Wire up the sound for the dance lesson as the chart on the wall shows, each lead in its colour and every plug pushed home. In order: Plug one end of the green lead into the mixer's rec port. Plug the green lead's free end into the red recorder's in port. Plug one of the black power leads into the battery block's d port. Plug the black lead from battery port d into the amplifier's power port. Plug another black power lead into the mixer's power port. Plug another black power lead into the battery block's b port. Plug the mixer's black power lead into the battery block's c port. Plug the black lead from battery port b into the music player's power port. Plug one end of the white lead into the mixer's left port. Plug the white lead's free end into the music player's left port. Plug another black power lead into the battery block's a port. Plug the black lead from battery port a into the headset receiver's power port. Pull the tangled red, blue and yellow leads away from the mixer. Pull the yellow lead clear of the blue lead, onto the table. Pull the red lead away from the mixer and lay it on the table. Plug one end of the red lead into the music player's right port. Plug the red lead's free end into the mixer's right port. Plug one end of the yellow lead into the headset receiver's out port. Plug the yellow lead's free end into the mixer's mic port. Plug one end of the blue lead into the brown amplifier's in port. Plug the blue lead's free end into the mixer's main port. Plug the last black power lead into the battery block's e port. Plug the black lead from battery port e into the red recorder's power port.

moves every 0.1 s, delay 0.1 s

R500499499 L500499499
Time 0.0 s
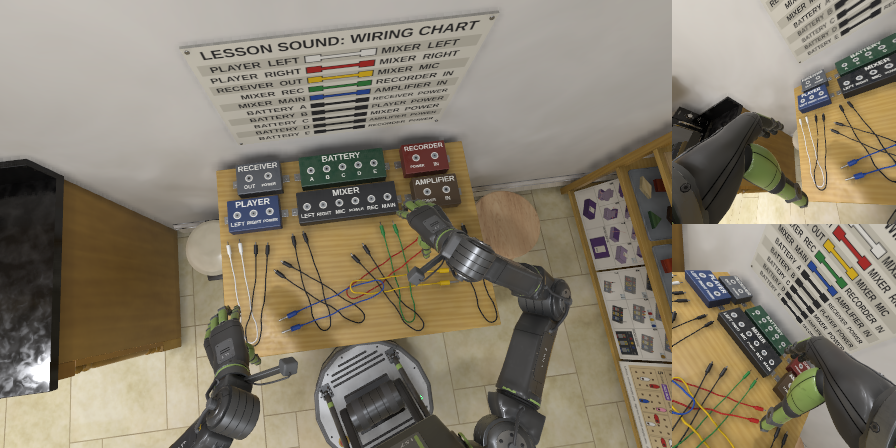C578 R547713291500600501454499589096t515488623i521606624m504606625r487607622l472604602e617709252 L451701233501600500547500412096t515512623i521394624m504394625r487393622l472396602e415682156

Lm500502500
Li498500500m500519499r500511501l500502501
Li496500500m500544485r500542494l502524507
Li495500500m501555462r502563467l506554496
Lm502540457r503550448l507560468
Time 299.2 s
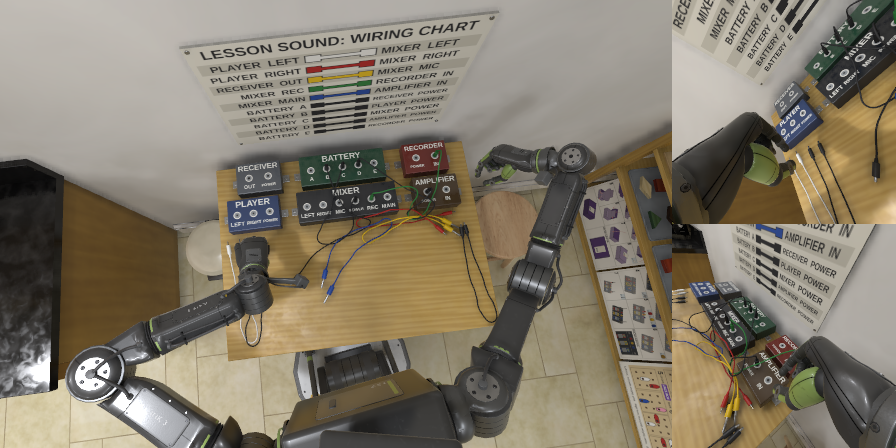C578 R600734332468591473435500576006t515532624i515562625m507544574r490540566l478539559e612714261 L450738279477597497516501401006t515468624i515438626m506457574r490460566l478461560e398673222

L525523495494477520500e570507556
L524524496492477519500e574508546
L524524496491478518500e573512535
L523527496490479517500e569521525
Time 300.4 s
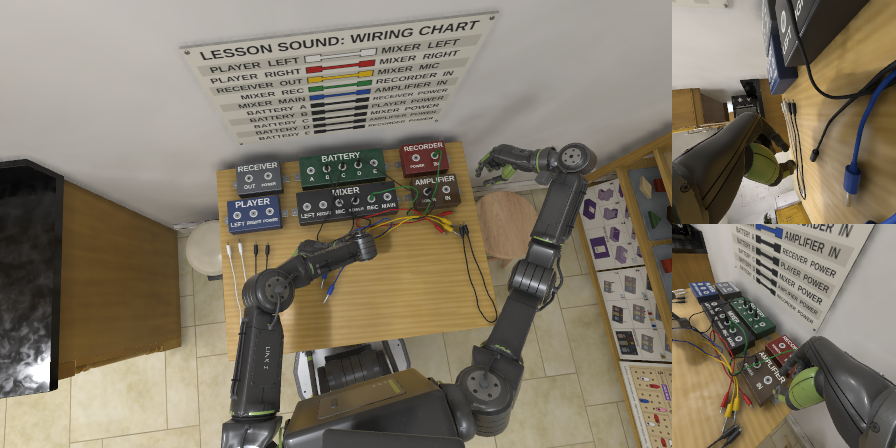C578 R600734332468591473435500576006t515532624i515562625m507544574r490540566l478539559e613715261 L473767275450562439579503439006t515468624i515438626m506457574r490460566l478461560e464695254

hold
hold
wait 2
L498500499
hold
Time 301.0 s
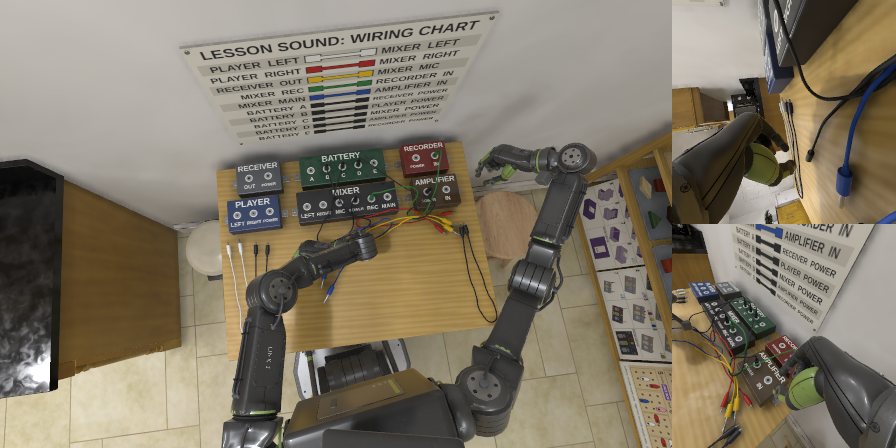C578 R600734332467591473435500576006t515532624i515562625m507544574r490540566l478539559e613715261 L473769275450561439579504439006t515468624i515438626m506457574r490460566l478461560e465697253

L498500498
hold
hold
L499505499
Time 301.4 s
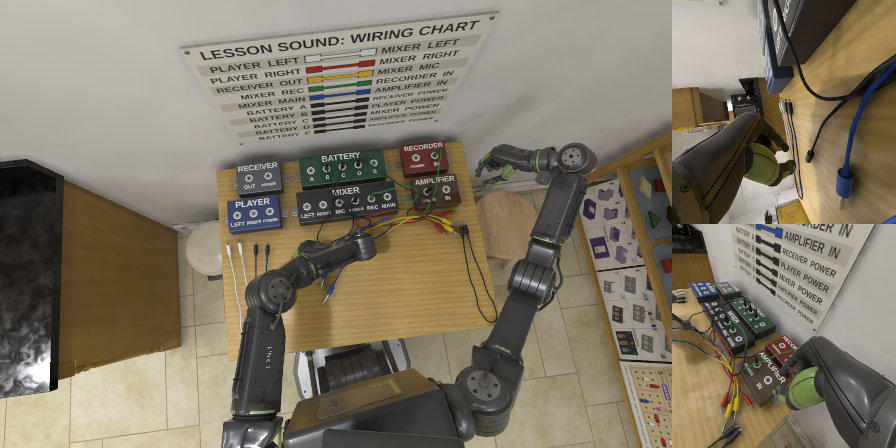C578 R600734332467591473435500576006t515532624i515562625m507544574r490540566l478539559e613715261 L473769275450561439579504439006t515468624i515438626m506457574r490460566l478461560e464697253

L499511499500501500500e503514497
L499516499e502520495
L498518499e503522494
L499516499e504518494
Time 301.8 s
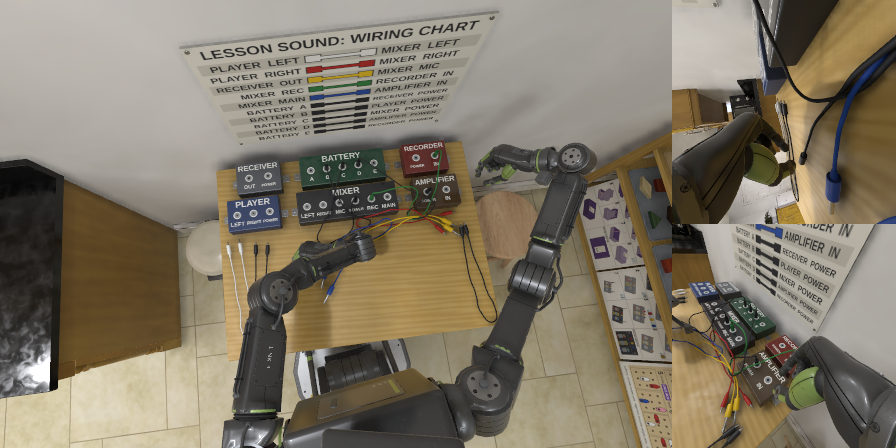C578 R600734332467591473435500576006t515532624i515562625m507544574r490540566l478539559e613715261 L473774275450561439579504439006t515468624i515438626m506457574r490460566l478461560e465702252

L500511498e504513495
L500508498e503510496
L499506499e502508496
L499505499e503507497
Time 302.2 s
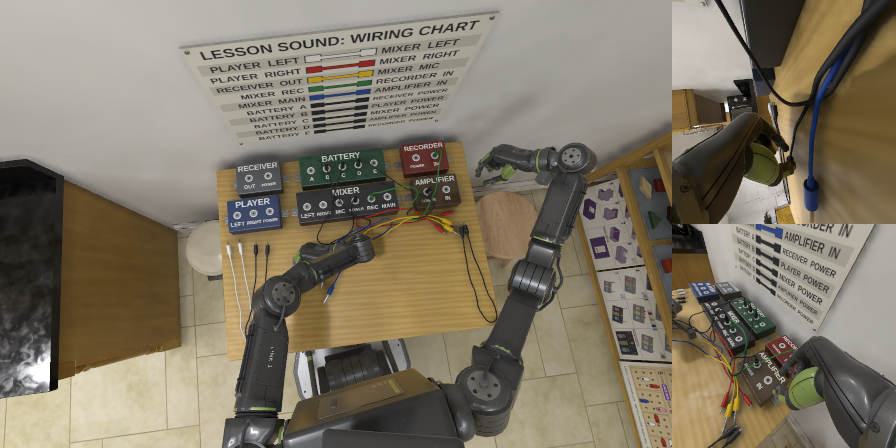C578 R600734332468591473435500576006t515532624i515562625m507544574r490540566l478539559e613715261 L473780275450561439579504439006t515468624i515438626m506457574r490460566l478461560e466708250

L499503499e502504497
hold
L499503498500501499500
Lt502500501
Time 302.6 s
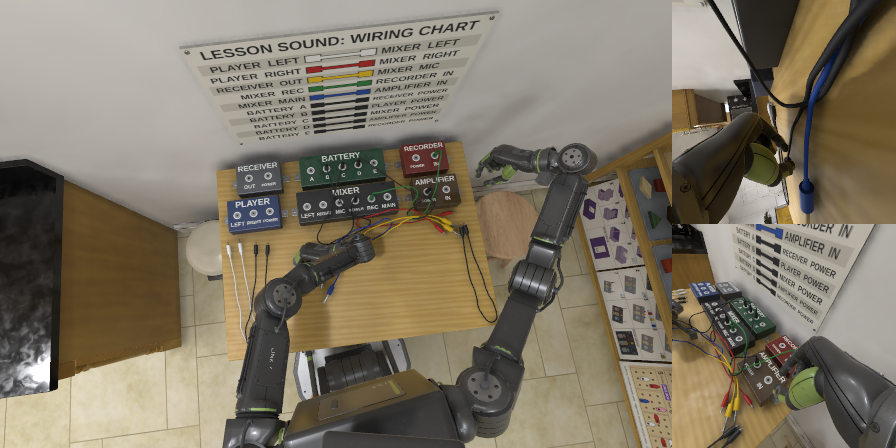C578 R600734332467591473435500576006t515532624i515562625m507544574r490540566l478539559e612714261 L473781275450561439579504439005t513468624i515438626m506457574r490460566l478461560e466710249

Lt503500501
hold
L499501498
L499500498t503494500i501505500
Lt502494500
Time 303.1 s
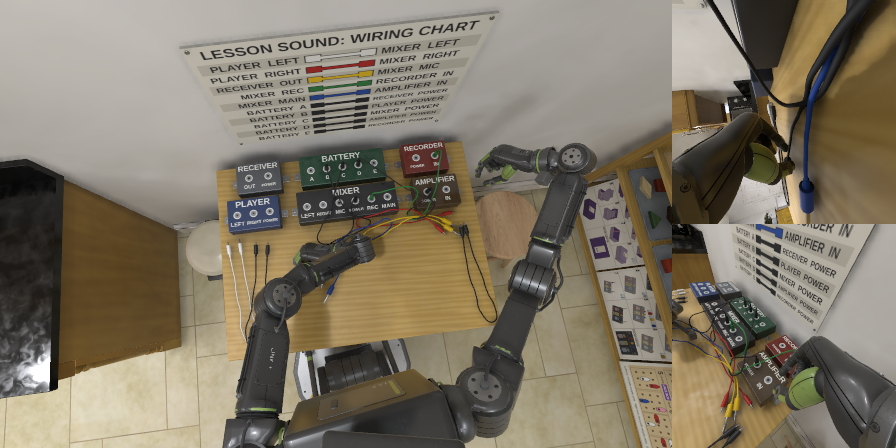C578 R600734332467591473435500576006t515532624i515562625m507544574r490540566l478539559e612714261 L473780275449561439579504438005t513468625i515438626m506457574r490460566l478461560e466710250

Lt502493500i501507500
L499500498t501493499i501508499
Lt501493500i501509499
Lt501493499i502509498
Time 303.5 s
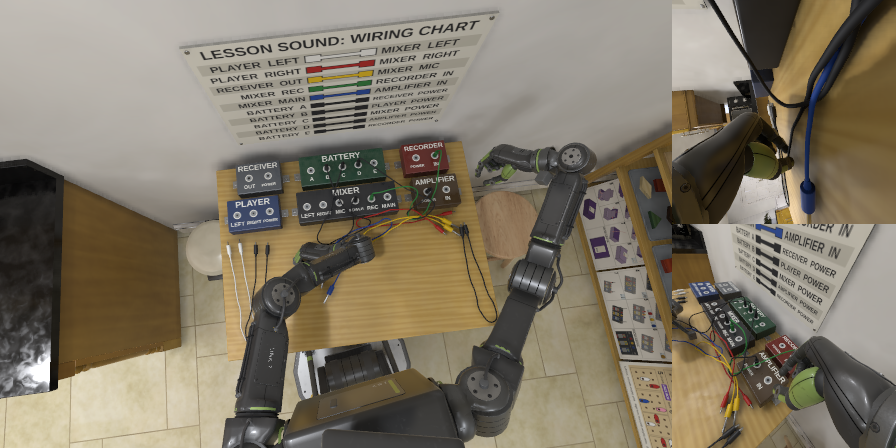C578 R600734332467591473435500576006t515532624i515562625m507544574r490540566l478539559e612715261 L472780275449561439578504438000t514461625i516441627m506457574r490460566l478461560e465710250

Li502509498
Lt501495499i501507498
Lt501492497i502512496m500500499r500500499l500500499
Lt501489496i502513496m500500497r500500497l500500497
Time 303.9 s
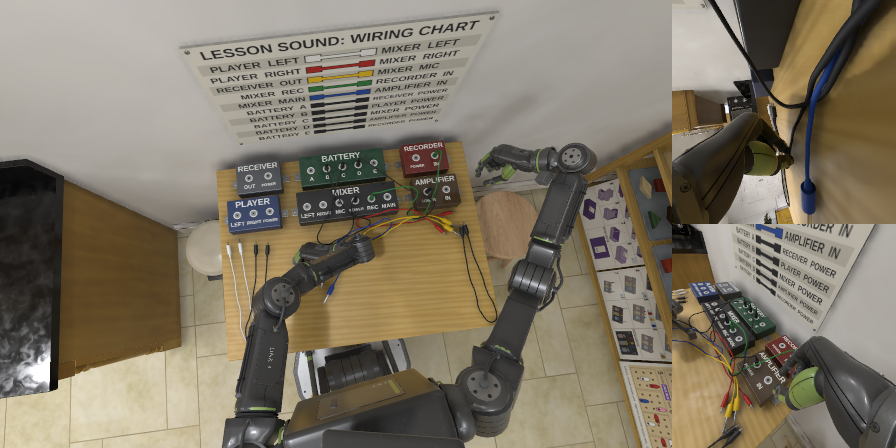C578 R600734332467591473435500576006t515532624i515562625m507544574r490540566l478539559e613715261 L472780275449561439578504438000t515460625i516444627m506457574r490460566l478461560e465710250

Lt501488496i502513496l501500497
Lt501486495i502514495m500500497r500500497
Lt501489496i502511496m500500497r500500497l501499498
Lm500500497
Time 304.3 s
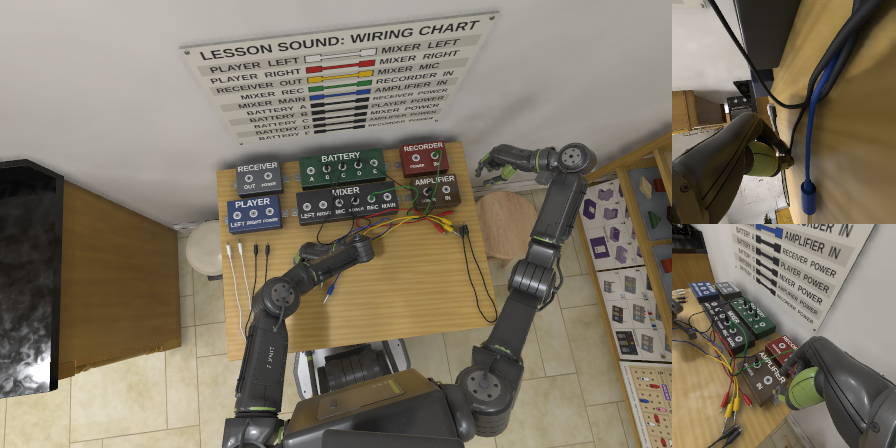C578 R600734332467591473435500576006t515532624i515562625m507544574r490540566l478539559e613715261 L472780275449561439578503438000t514460625i516445626m506457571r491460563l479461557e465710250

Lm500500497r499499498l500499498
R498498498 Li502513496
R494497498501500500500 L500497498
R490495498 L499494498e502493503
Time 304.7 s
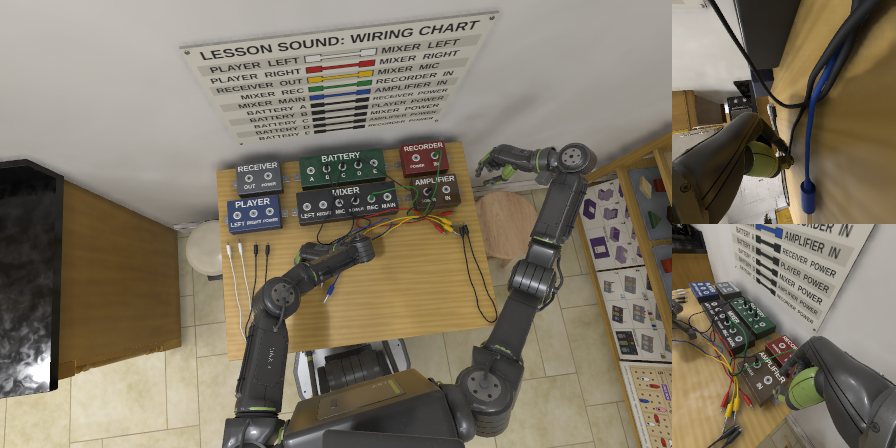C578 R600734332468591473435500576006t515532624i515562625m507544574r490540566l478539559e613715261 L472780275449561439578504438000t515460625i516444627m506457567r490459561l479459554e465710250

R486495498502499500500 L498490499t501489497m500500501e501488504
R483496498503499500500 L498487501500501500500m500499500r500499499e500488504
R480497498503499500500 L496483503500503500500t501489497i502511497m500499499l500500499e498486505
R478498498503499500500 L494480505499504500500r500499498e496483505
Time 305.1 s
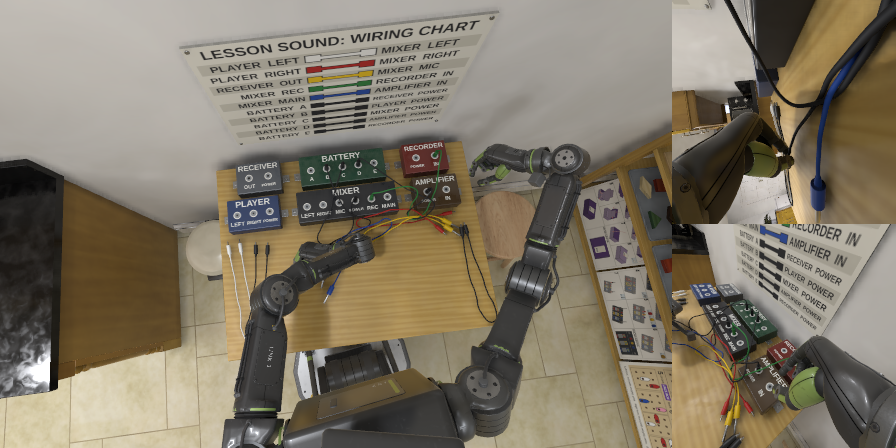C578 R595733332468591475435498576006t515532624i515562625m507544574r490540566l478539559e612717260 L472777275449561440578503438000t515460625i516445627m506456568r490459560l479459554e465705251

R474498499504498501500 L491475509499507501500m500500499
R471499499505498501500 L488472513498510501500m500500499
R468499498505498500500 L484469520497513501500e485481503
R466499498505498500500 L482468525497516502500e481484501
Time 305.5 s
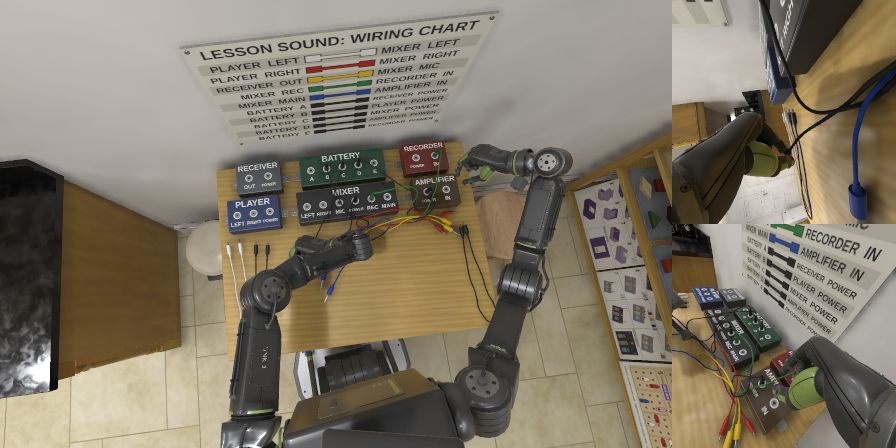C578 R584733333468593480433493574006t515532624i515562625m507544574r490540566l478539559e608722259 L469767280442560444571503430000t515461625i517446626m506456566r490458559l478459553e461696253

R466500498505498501500 L482469527498518503500e480487500
R466501498505498501500 L482471528498520503500t501487496i502512496m500500499r500500499l500500499e478491499
R466500498506498501500 L483474529498520503500t501488496i502511496e478494498
R466500498506498500500 L484475530498520503500t501487496i502512496m500500499l500499499e481488498
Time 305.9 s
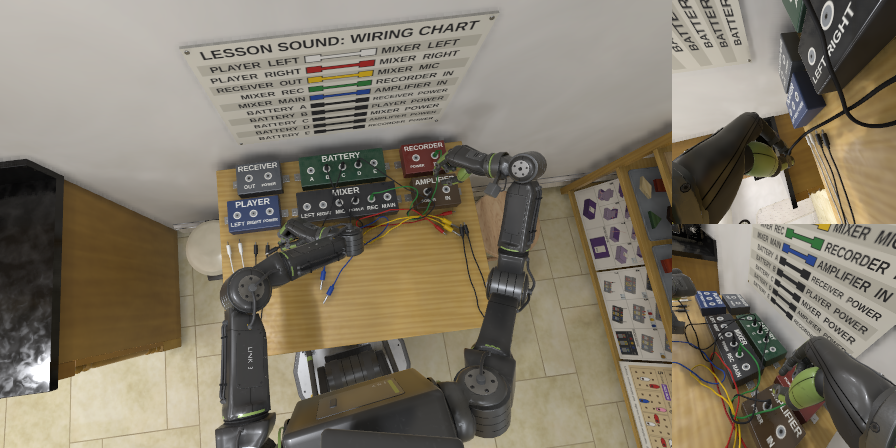C578 R570734333468594485431488571006t515532624i515562625m507544574r490540566l478539559e603728258 L460754292427555459550501413000t515461626i517446626m506456565r490458558l478459553e451690254

R465502498505497500500 L486477531498521504500t500485495i501514495m500500499r500499499
R466500499505497501500 L487478531499521504500t500483494i501515494m500499498r500499498l501499499
R466500499505498501500 L489480528499520504500t501482494i502516494
R466502498505498501500 L492483525499519503500t502481493i503518493l500500499
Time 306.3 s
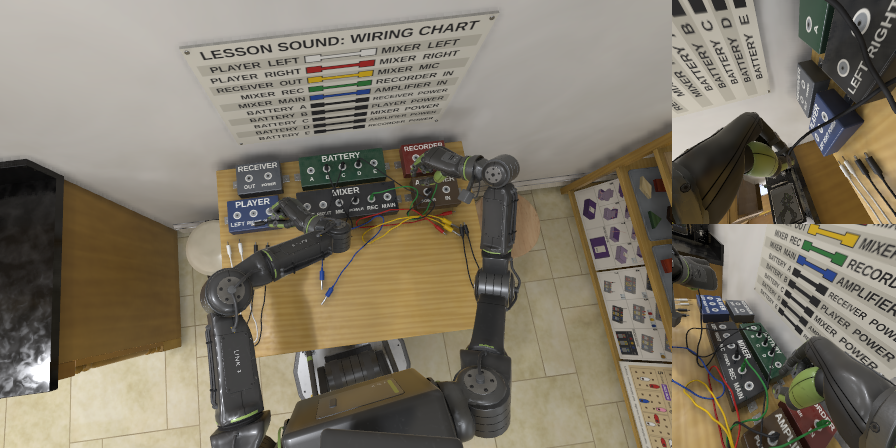C578 R555734333468595492428482567006t515532624i515562625m507544574r490540566l478539559e597732258 L454743307415550482521501402000t515461625i516447626m506455564r490457557l478458552e444683253

R466502498506498501500 L494487519499515502500
R466502498506498501500 L495489514500511501500t500486495i501515495
R467501498505498501500 L497490507500506496500t497485495m500501501r500500501e486500496
R466502498505498501500 L498491502500502489500t497488496i497512496e481501494
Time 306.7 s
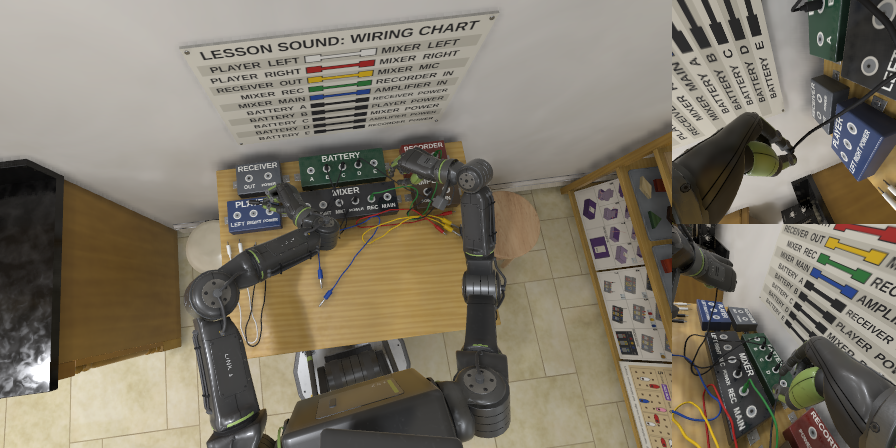C578 R540736333467595498426476563006t515532624i515562625m507544574r490540566l478539559e591736258 L451737317411546502498499400000t519460625i521446627m506455563r490457556l478458551e439678251

R466502499505498501500 L496493499500500484500t500489497i501510497l501500501
R466503498505498501500 L495495499499500480500m500500501
R466502498506498501500 L494496499499500475500
R466503498506498502500 L494498499499500471500t501489496i502512496
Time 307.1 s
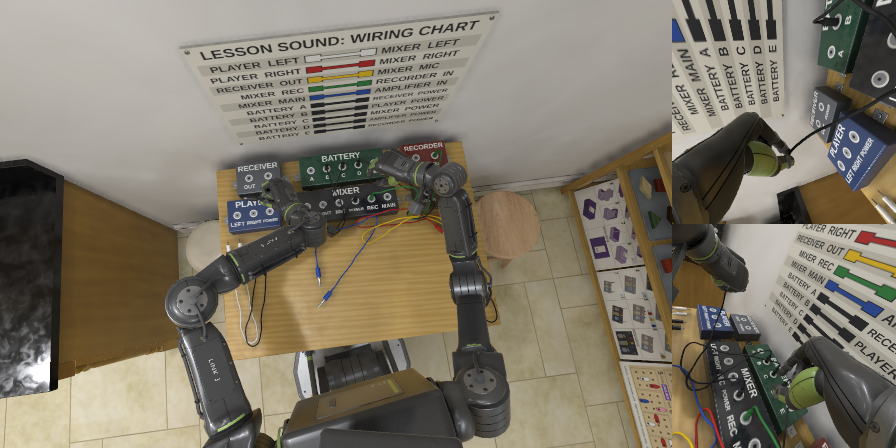C578 R525738333466594504424470558006t515532624i515562625m507544574r490540566l478539559e584738259 L450735318424565503496499400000t515460626i516445626m506456564r490457557l478458552e429677248

R467503498505498502500 L493500499498499469500i502511497
R467504498505498501500 L492501499498499467500i502512496e466510478
R466504499505498501500 L492503499498500466500e467513476
R466504499505498502500 L493505499498500466500l500501501e472516477
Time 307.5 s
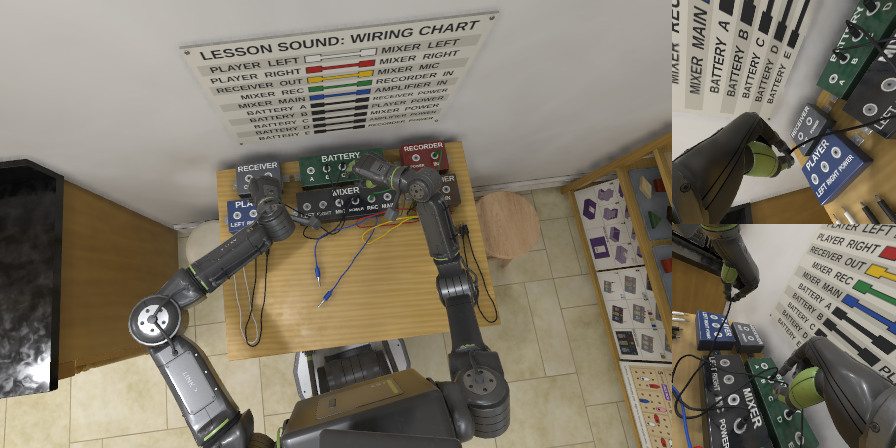C578 R511740333464593510423464553006t515532624i515562625m507544574r490540566l478539559e576740258 L449737319460592501496499400000t515460625i516445627m506455564r490457557l478458552e414680239

R467505499505498502500 L493508499498500466500m500500501r500501501e475521476
R468505498505498501500e489499503 L492510499498500466500e479524478
R470505498505498501500e495496504 L493512499498499466500m500500502r500501502l501500501e485527480
R474505499505498502500e497495505 L494514500499499468500l501500502e491529484
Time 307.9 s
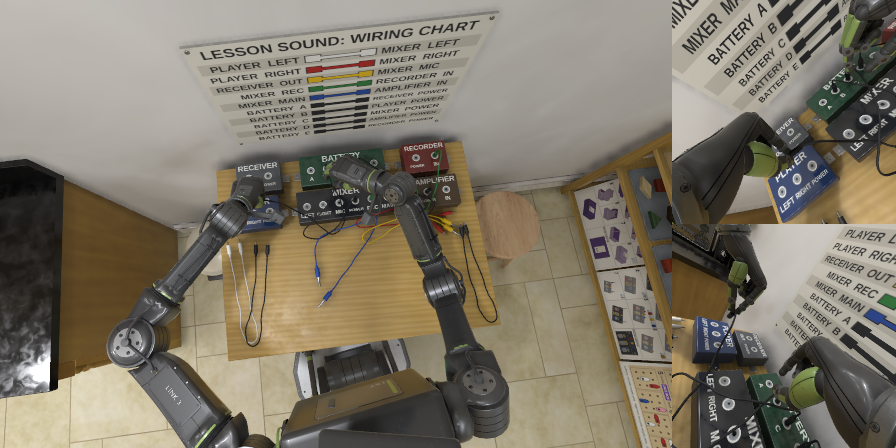C578 R496742333462591515422459548006t515532624i515562625m507544574r490540566l478539559e569741258 L448740319511599498495499400000t515460625i516445626m506455565r490458558l478459553e403688228

R476506499504498502500e494497504 L495516500499500472500m500501502
R479506499504498502500e494497504 L496516499499500477500r500500501
R482505498e497496504 L497515499499499483500
R486506498502499501500e496497503 L499515499500499488500
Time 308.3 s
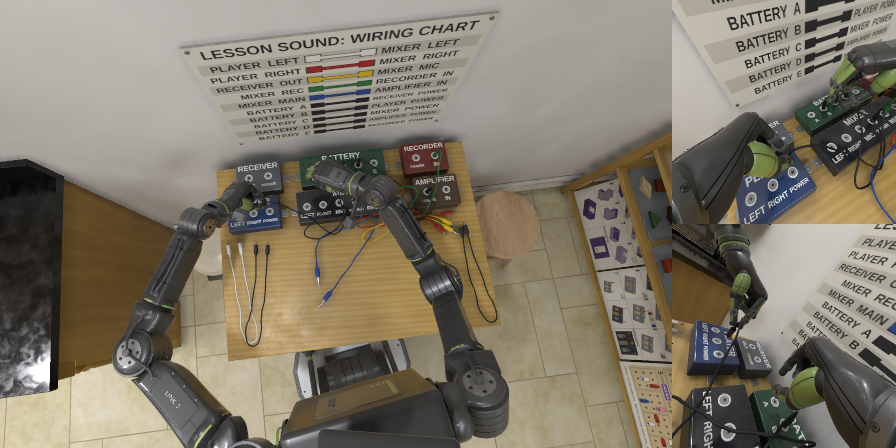C578 R484745334459589520422455543006t515532624i515562625m507544574r490540566l478539559e567739260 L446746319550586497495500400000t515460625i516445626m506456567r490458560l479459554e400700223

R491507499502499501500e497499501 L501514498500500492500t501490497i502511497m500499499r500500499l500500499
R494506499e499499501 L501512498500500496500m500499498
R498503499e500498501 L501506499r500499498
R500501499 L502501499l500500499
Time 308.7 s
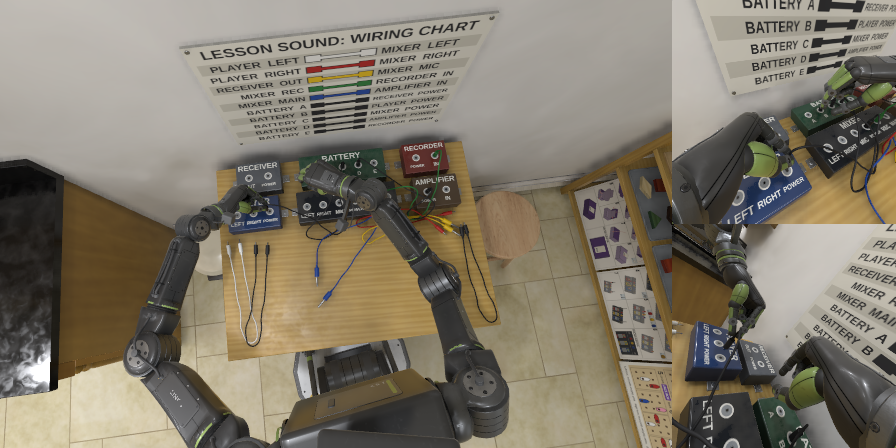C578 R479749334458588521422453541006t515532624i515562625m507544574r490540566l478539559e566739261 L446753319561579498496500400000t515460625i516445626m506456567r490458559l479459554e401707221

L502498499500500500500
hold
R501498498501501500500 L501499499
R499498492501505500500 L501500500
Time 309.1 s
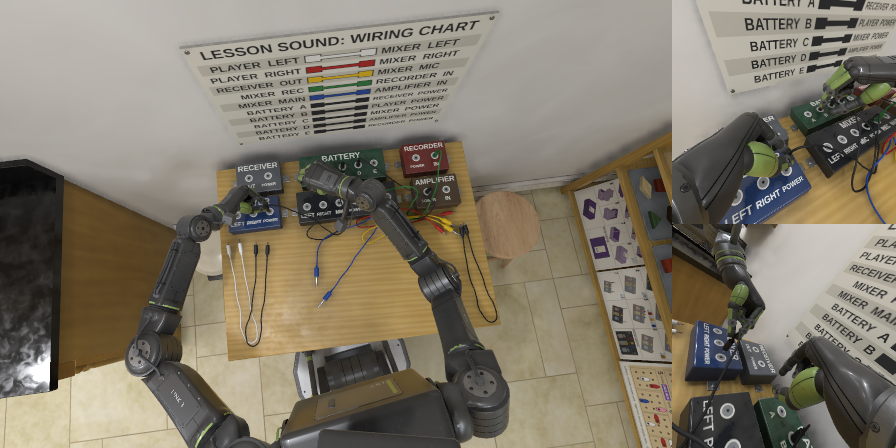C578 R479749334458588521422453541006t515532624i515562625m507544574r490540566l478539559e567738261 L446753319562579498496500400000t515461625i516445626m506456566r490458558l478459553e402707221

R498499484500510500500e503511489 L502501500
R496499475500516500500e503515484 L502501499
R495498469500520500500e498517479 L502501499
R493498466500522500500e490518477 L502501499
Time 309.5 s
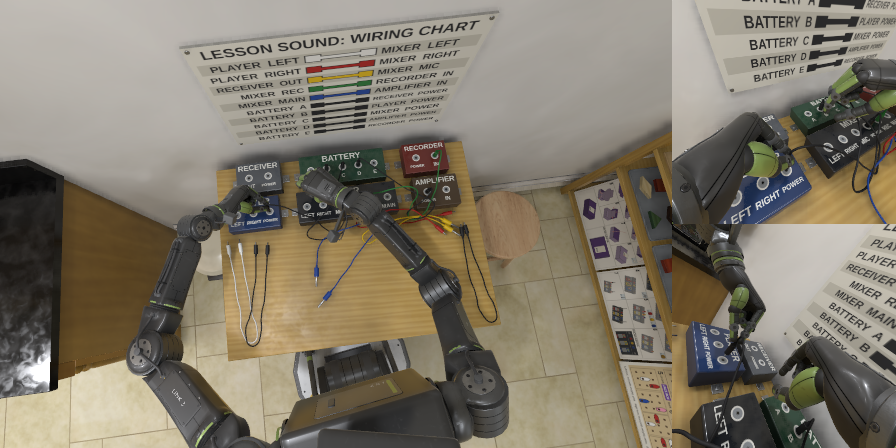C578 R478750328462588527428453552006t515532624i515562625m507544574r490540566l478539559e568743256 L446754319562579497496500400000t515461625i516445626m506456566r490458558l478459553e402708222

R493498468500522500500e485515478 L502501499
R494498474500519500500e485510484 L502502500
R496498481500514500500e489505491 L502501500
R499500490500507500500e494502497
